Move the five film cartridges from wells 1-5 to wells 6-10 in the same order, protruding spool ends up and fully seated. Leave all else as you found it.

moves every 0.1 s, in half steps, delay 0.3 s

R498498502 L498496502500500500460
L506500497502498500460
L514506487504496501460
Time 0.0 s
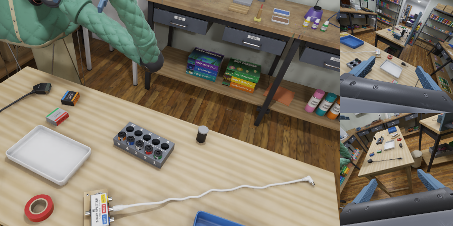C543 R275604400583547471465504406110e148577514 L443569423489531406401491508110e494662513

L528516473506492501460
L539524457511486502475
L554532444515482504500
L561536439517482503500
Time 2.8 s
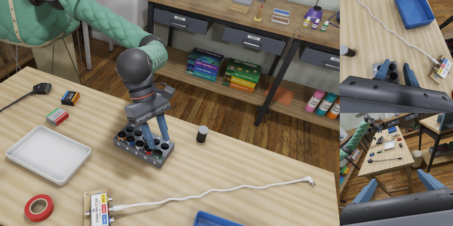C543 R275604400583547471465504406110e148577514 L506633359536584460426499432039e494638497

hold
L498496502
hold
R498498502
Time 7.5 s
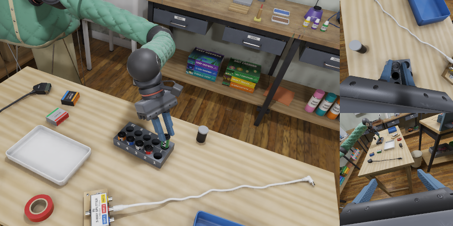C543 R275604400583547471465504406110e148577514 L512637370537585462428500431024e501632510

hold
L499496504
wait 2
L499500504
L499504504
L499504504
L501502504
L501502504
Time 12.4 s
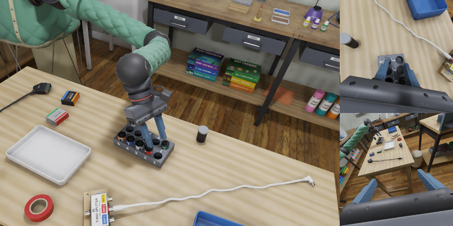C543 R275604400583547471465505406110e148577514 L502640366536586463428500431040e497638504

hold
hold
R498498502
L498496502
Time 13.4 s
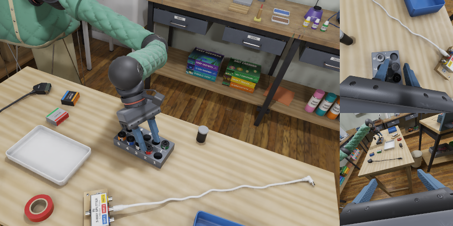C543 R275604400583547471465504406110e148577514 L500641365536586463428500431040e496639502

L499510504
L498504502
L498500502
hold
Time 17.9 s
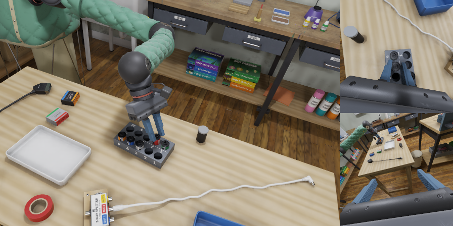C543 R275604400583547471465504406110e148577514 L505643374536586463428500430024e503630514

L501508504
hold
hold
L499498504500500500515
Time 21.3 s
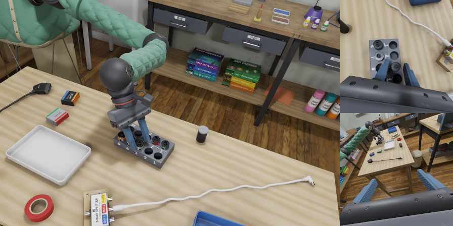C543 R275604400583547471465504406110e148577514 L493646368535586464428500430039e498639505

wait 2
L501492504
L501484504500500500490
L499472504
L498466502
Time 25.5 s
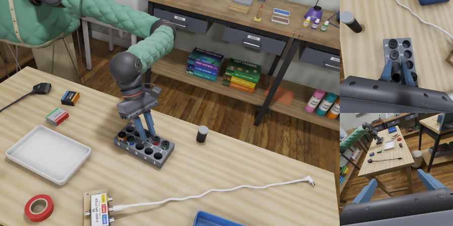C543 R275604400583547471465504406110e148577514 L498646377535587464428500430024e505628517

hold
L499498504500500500516
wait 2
L501498504
hold
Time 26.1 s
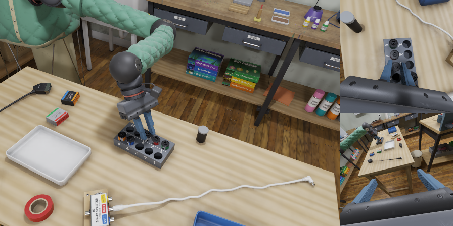C543 R275604400583547471465504406110e148577514 L498646377535587464428500430028e505628518

hold
L499492504
L499486504
L501480504
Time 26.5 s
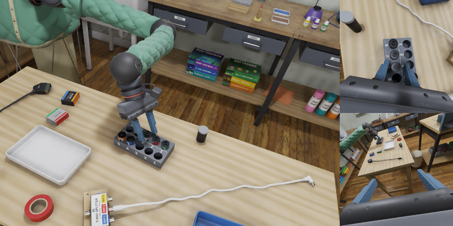C543 R275604400583547471465504406110e148577514 L498646377535587464428500431040e505628518

L501474504
L496474503
L488478500
L474484492502500502500
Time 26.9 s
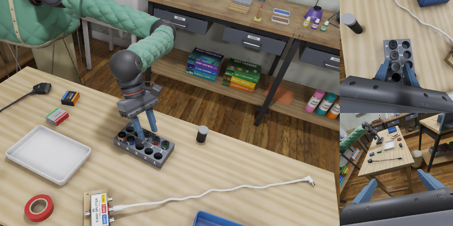C543 R275604400583547471465504406110e148577514 L498644377535587464428500431040e504628517

L461492486
L452498482
L455502483
L465502488500500500500
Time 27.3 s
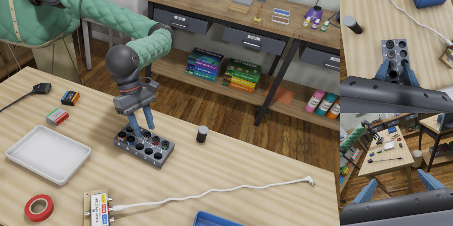C543 R275604400583547471465504406110e148577514 L494640376534587465428500431040e503631513

R499496504 L481502495
hold
hold
hold
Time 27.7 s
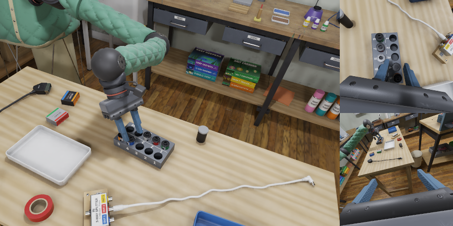C543 R275604400583547471465505406110e148577514 L486641372534588465428500431040e498638506

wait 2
L498502502
L498508502
L498512502
L499514504
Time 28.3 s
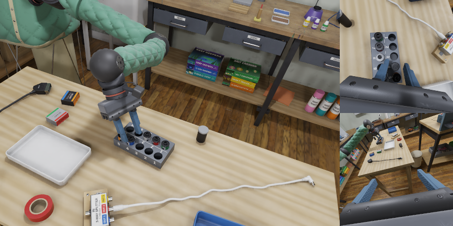C543 R275604400583547471465504406110e148577514 L486642372534587465428500431040e498639505

L499510504
L499504504
hold
L500498502500500500477
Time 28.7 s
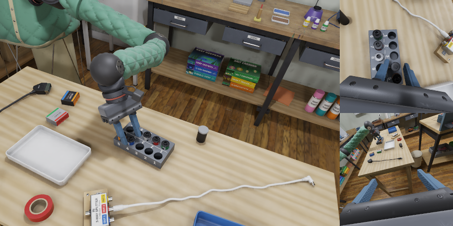C543 R275604400583547471465504406110e148577514 L486645372534588465428500431040e498639506

hold
hold
hold
hold
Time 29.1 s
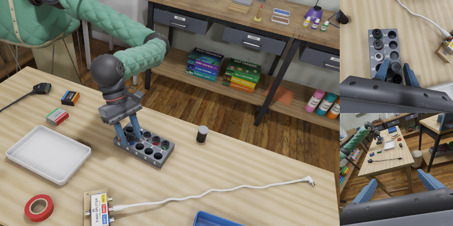C543 R275604400583547471465504406110e148577514 L486646372534588465428500431036e498639506

hold
L499492504500500500490
L499488504
L499478504
L498470502
L498462502
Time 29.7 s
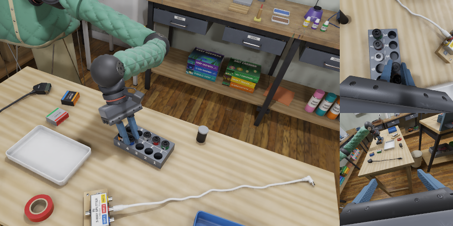C543 R275604400583547471465504406110e148577514 L486646372534588466428500431024e498639506

L498462502
L501466506
L504476512
L510484521
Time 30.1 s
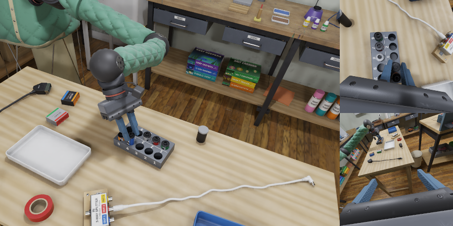C543 R275604400583547471465504406110e148577514 L486641372534588466428500431024e498638505

L513492530
L518498537e515488530
L519504539e518482536
L515506532
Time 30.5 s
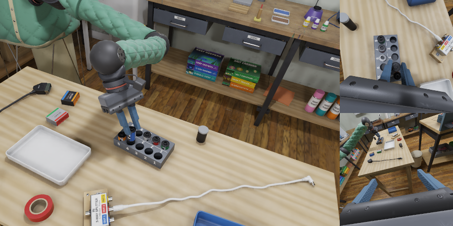C543 R275604400583547471465504406110e148577514 L487636374534588466428500431024e500635508

L507504519
L502502510
hold
hold
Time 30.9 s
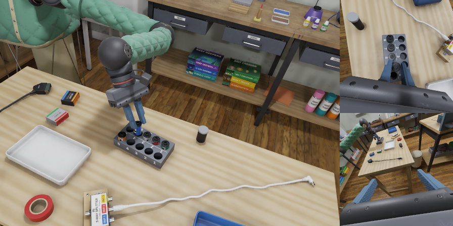C543 R275604400583547471465504406110e148577514 L490637380534587465428500431024e503629515

R499496504
hold
L501498504
L501502504
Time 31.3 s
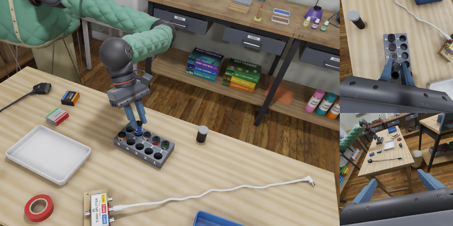C543 R275604400583547471465505406110e148577514 L491638381534588466428500431024e504628516

R498498502 L499506504
L499504504
L499502504
L501502504
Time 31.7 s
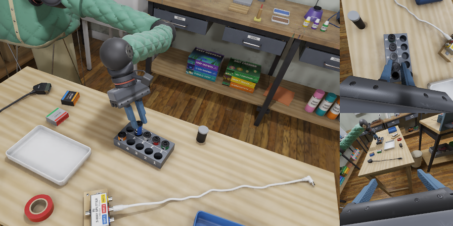C543 R275604400583547471465504406110e148577514 L491639381534588466428500431024e504628517

L501502504
L501504506
L499508506
L499508504
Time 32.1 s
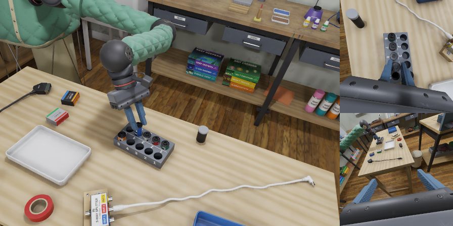C543 R275604400583547471465504406110e148577514 L491640381534588466428500431024e504627517

L501508504
L501508504
L499506504
L499506506
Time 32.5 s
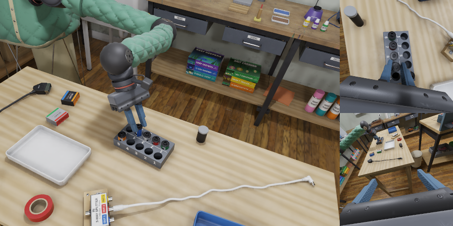C543 R275604400583547471465504406110e148577514 L491642381534588466428500431024e505627518

L501508506
L501508506
L501506504
hold
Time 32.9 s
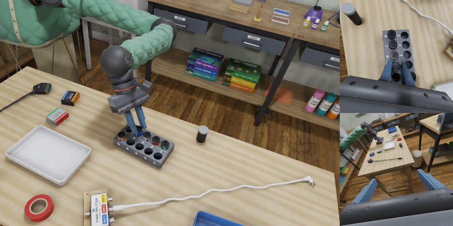C543 R275604400583547471465504406110e148577514 L491644381534588466428500431024e505627518

hold
L499496504
hold
hold
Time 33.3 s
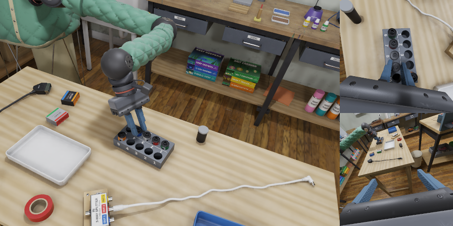C543 R275604400583547471465504406110e148577514 L491646381534588466428500431024e505626519

hold
hold
hold
L501496504500500500516
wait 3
L499494506
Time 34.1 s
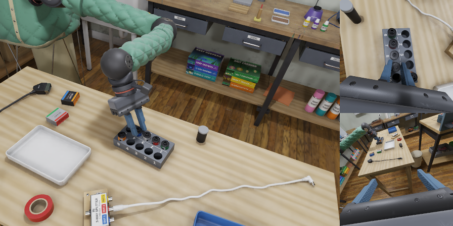C543 R275604400583547471465504406110e148577514 L491646381534588466428501431032e505627518

L499488506
L501482506
L501476504
L498474502
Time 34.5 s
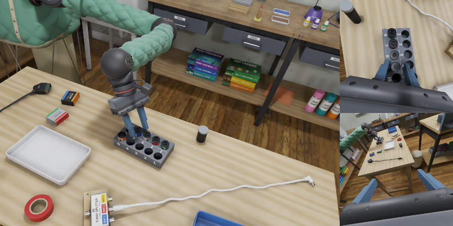C543 R275604400583547471465504406110e148577514 L491645381534588466428501431040e505626518

L490476500
L479482493
L462490488500498502500
L455498483
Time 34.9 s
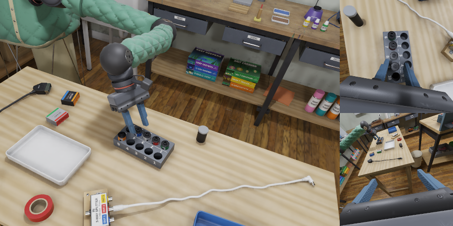C543 R275604400583547471465504406110e148577514 L490641381534588466428501431040e504628516

L452502482500500502500
L461504486
L479500493
R499496504 L492498499
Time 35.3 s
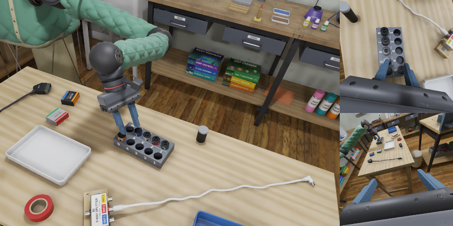C543 R275604400583547471465505406110e148577514 L483641377533588466429500430040e501635510

hold
hold
L498498502
hold
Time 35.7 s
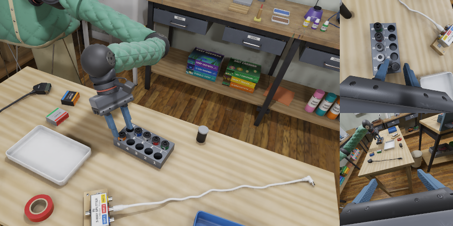C543 R275604400583547471465504406110e148577514 L479641376533588466428500430040e498639506

hold
L499502504
L499508504
L500512502
L500512502
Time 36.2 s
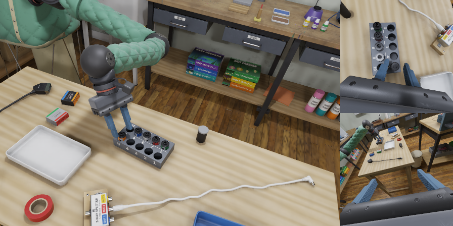C543 R275604400583547471465504406110e148577514 L479642375533588466428500430040e498639506

L498510502
L499506504
hold
hold
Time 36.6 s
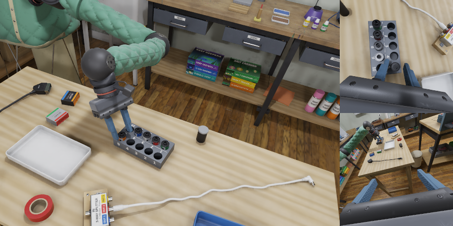C543 R275604400583547471465504406110e148577514 L479645375533588466428500430040e498639507

L498496502
L498496502500500500477
hold
hold
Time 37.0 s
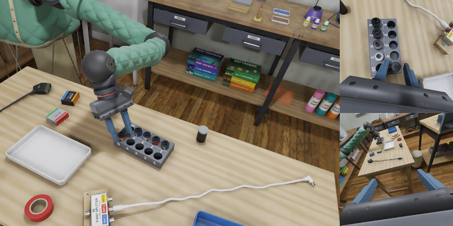C543 R275604400583547471465504406110e148577514 L479646375533588466428500430040e499639507

hold
L501494504
L501488504
L498478502500500500490
L498468502
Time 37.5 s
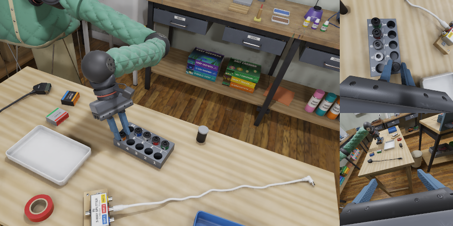C543 R275604400583547471465504406110e148577514 L479646375532588466428500430024e499639507

L498464502
L501462504
L501466506
L504472512
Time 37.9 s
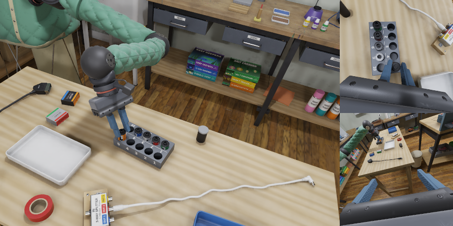C543 R275604400583547471465504406110e148577514 L479642375532588467428500430024e498639506

L507486519
L513494530
L518500537
L519504539e518476536
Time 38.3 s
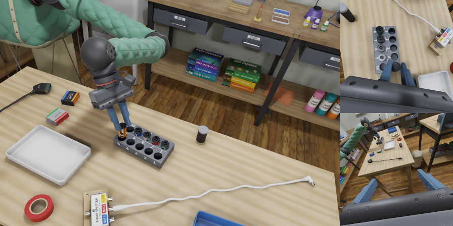C543 R275604400583547471465504406110e148577514 L480636377532588467428500430024e499636506

L513504532
L508504521
L504502510
hold
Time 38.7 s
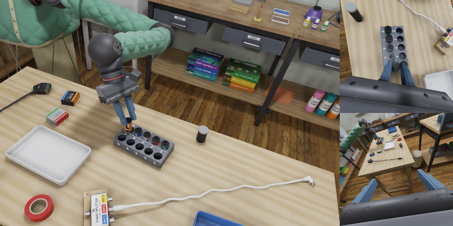C543 R275604400583547471465504406110e148577514 L483637384532588466428500430024e504628516

R498498502
hold
hold
L499498506
